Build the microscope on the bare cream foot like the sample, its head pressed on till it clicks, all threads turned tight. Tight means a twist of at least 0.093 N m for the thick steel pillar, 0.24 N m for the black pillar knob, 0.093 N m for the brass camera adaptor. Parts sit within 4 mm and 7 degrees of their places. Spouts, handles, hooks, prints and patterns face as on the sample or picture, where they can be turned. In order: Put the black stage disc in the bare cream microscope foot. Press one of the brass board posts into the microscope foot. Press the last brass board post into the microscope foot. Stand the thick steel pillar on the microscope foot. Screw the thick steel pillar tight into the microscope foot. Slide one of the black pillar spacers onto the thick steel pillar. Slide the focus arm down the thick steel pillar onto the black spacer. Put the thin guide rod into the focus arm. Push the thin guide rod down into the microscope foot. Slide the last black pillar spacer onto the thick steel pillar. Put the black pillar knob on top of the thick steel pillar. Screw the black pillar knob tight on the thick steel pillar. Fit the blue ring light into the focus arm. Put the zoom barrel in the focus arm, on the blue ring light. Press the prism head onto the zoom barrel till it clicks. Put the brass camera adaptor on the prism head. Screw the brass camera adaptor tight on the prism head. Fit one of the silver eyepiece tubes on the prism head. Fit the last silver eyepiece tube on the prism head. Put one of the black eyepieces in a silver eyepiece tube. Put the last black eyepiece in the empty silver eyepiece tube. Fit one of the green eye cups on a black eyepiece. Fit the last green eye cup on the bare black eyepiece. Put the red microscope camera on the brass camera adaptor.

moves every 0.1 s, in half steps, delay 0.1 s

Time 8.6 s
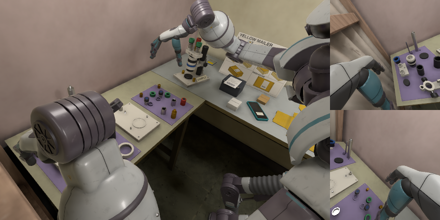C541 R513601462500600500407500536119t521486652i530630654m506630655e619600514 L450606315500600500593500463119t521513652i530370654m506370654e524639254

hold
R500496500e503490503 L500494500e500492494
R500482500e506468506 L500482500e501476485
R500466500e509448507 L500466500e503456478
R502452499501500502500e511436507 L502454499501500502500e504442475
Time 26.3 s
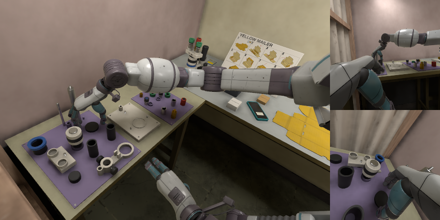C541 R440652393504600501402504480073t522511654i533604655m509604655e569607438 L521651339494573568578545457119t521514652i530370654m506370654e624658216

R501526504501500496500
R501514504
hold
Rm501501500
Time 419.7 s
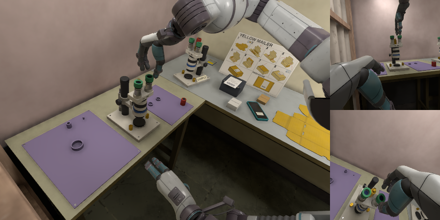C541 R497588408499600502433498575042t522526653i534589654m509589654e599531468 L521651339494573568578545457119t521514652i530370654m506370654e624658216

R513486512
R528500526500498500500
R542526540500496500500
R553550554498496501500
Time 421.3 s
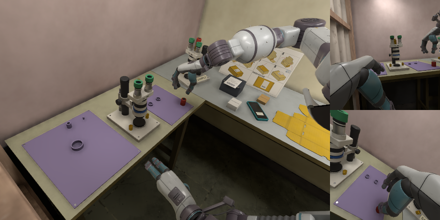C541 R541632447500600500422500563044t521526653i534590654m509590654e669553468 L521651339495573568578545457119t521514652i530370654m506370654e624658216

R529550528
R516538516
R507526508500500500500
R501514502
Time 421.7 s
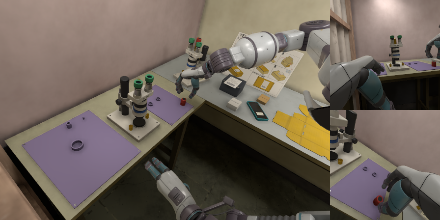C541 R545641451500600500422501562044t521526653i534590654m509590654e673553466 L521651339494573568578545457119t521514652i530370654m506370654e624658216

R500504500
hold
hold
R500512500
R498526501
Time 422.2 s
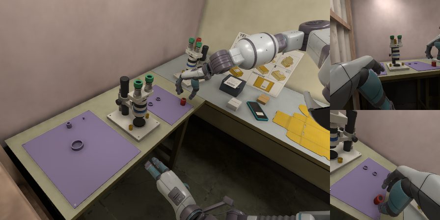C541 R545641451500600500422500562044t521526653i534590654m509590654e672553466 L521651339494573568578545457119t521514652i530370654m506370654e624658216

R500536500
R499538498
R499528498
R500516500
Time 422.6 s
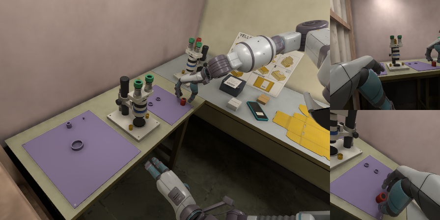C541 R545649451501600500422501562044t521526653i534590654m509590654e670554467 L521651339494573568578545457119t521514652i530370654m506370654e624658216

R500506500
hold
hold
hold
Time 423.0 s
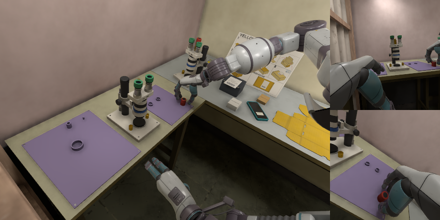C541 R545650451500600500422501562044t521526653i534590654m509590654e669554467 L521651339494573568578545457119t521514652i530370654m506370654e624658216

Rt500503500i500497500m500497500
Rt500505500i500495500m500496500
Rm500496500
Rt500504500i500495500m500496500
Rt500503500i500495500m500496500
Rt500503500i500495500m500496500
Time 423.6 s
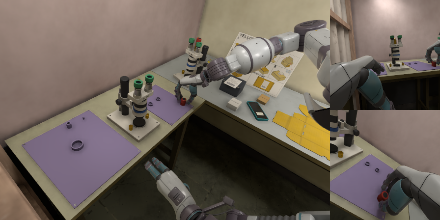C541 R545650451500600500422501562033t522531653i534584655m509585654e669554467 L521651339494573568578545457119t521514652i530370654m506370654e624658216

Rt500503500i500495500m500496500
Rt500504500i500495500m500496500
Ri500495500m500496500
Rt500504500i500495500m500496500
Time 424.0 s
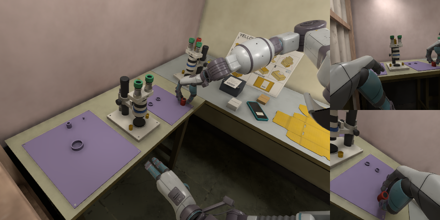C541 R545650451500600500422501562024t522535653i534578655m509580654e669554467 L521651339494573568578545457119t521514652i530370654m506370654e624658216

Rt500504500i499500500m500496500
Rt500499500m500496500
Rt500501499i499498499m499500500
Rt500505499i500494499m500499499
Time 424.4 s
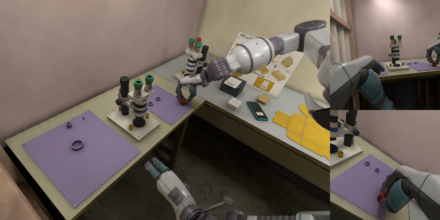C541 R545650451500600500422500562021t522535653i533578655m509577655e670554467 L521651339494573568578545457119t521514652i530370654m506370654e624658216

Rt500510498i500493499m500498499
Ri500495499
R500494500m500497499
R500482500
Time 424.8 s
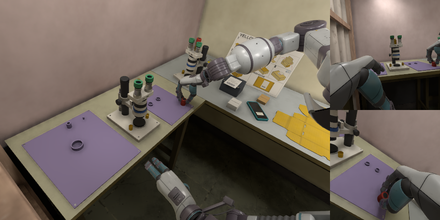C541 R545650451500600500422501562019t521536653i534575655m509577654e670554467 L521651339494573568578545457119t521514652i530370654m506370654e624658216

R500464500t502508498
R500444500
R500426500t502509498i499495499m499496499
R500410500499500498500t502510498i498494498m499495498
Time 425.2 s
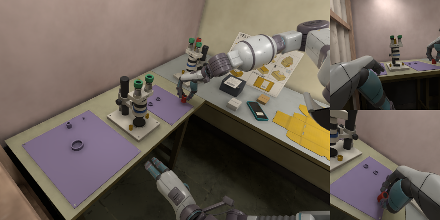C541 R545641451500600500422500562019t521537653i534576655m509577654e673553466 L521651339494573568578545457119t521514652i530370654m506370654e624658216

R498400501t502511497i498493498
R494396496
R488396491
R482398485
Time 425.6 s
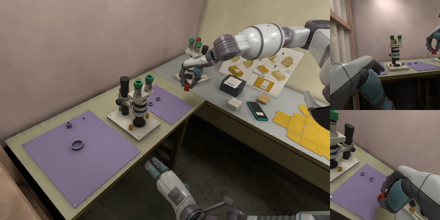C541 R544620451501600499422501562018t521537653i534575655m509576654e676551465 L521651339494573568578545457119t521514652i530370654m506370654e624658216

R471402476
R461408467
R449416458e425478522 Le500498500
R441426453e410468521
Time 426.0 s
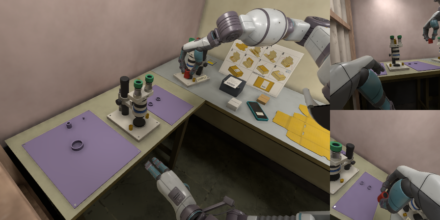C541 R538600446501600499422501562018t521537653i534576655m509576654e666549468 L521651339494573568578545457119t521514652i530370654m506370654e624658216

R429430442e389462522
R422442434e381458516
R422462436
R421464437500498500500
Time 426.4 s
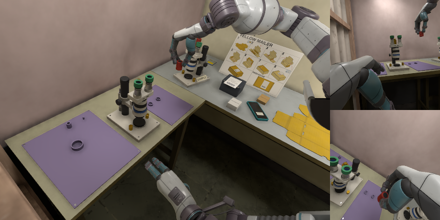C541 R523588435501600499422501562018t521537653i534576655m509576654e643541473 L521651339494573568578545457119t521514652i530370654m506370654e624658216

R422468436
R422470434e384464490
R421474432e386460483
R419478433
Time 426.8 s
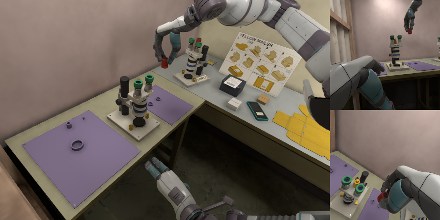C541 R504581420502600499421502562018t521537653i534576655m509576654e618533472 L521651339494573568578545457119t521514652i530370654m506370654e624658216

R424488435500500500500
R431500444
R446518455t501511498
R464532470e452504485
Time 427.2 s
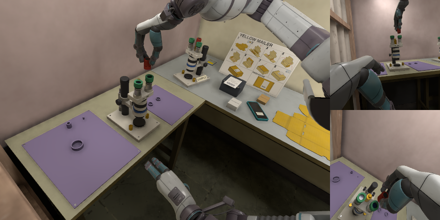C541 R489581409502600500421502562018t521537653i534576655m509576654e598531467 L521651338494573568578545457119t521514652i530370654m506370654e624658216

R482534485e479506495
R494530496e490508497
R500518500
R500508500
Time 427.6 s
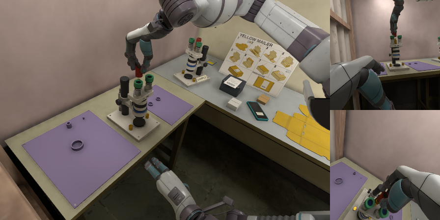C541 R487587407502600500421502562018t521537653i534575655m509576654e595532466 L521651339494573568578545457119t521514652i530370654m506370654e624658216

hold
hold
hold
R500506500501500502500
R500510500499502504500
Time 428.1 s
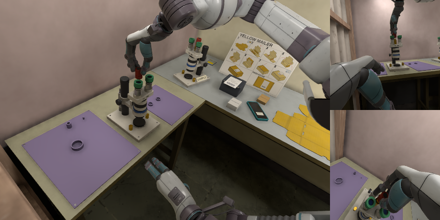C541 R486587407501600500421501562018t521537653i534575655m509576654e595532466 L521651339494573568578545457119t521514652i530370654m506370654e624658216

R502512499
R502512499
R500512500
R500510500
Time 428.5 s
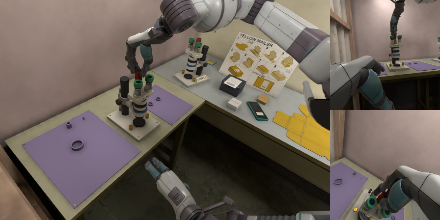C541 R487590406500600499422500562018t521537653i534575655m509576654e595534467 L521651339494573568578545457119t521514652i530370654m506370654e624658216

hold
hold
hold
R500504500t501517495i499491497m500493497
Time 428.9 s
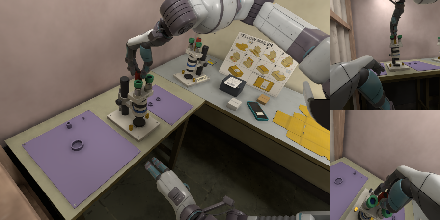C541 R487590406500600499422500562018t521537653i534575655m509576654e595534467 L521651339494573568578545457119t521514652i530370654m506370654e624658216

R500510500t501518494i499490496
R500512500t501519494i498489496m500492497
R500510500t502519495i498489497m500491497
hold
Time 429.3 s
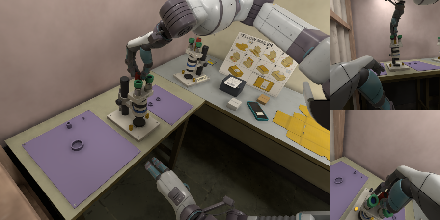C541 R487592406500600499422500562017t520538653i534575654m509576654e595535467 L521651339494573568578545457119t521514652i530370654m506370654e624658216

hold
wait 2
R500504500t501510498i499495499m500496499
R500502500t500501500i500501500m500500501
R500502500502502499500t500499500m500501500
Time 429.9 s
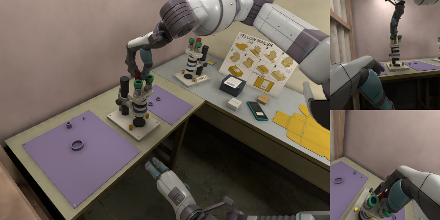C541 R487592406499600499422500562019t520536653i534575655m509577655e595535467 L521651339494573568578545457119t521514652i530370654m506370654e624658216

R500502500
R500502500500502500500t500500499i500501499m500501499
R500500500t500499500i500501500m500501500
R500492500t500496500i500506500m500505500
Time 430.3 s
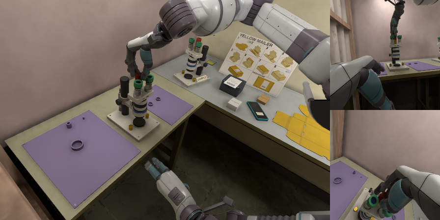C541 R487592406500600500423500563021t520535653i534576655m509578654e594535467 L521651339494573568578545457119t521514652i530370654m506370654e624658216

R500482500500498500500t501492500i500512500m500510500
R498470501i499511500e504482499
R500466500500498500500t501497500i499506500m500505500e503476497
R499470498e501482497
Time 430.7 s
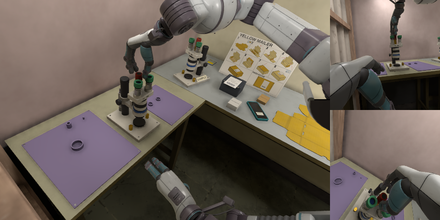C541 R486588407499600500422500563039t521528653i534587655m509587654e595532467 L521651339494573568578545457119t521514652i530370654m506370654e624658216

R500484500e499494498
R500494500
R500498500
hold
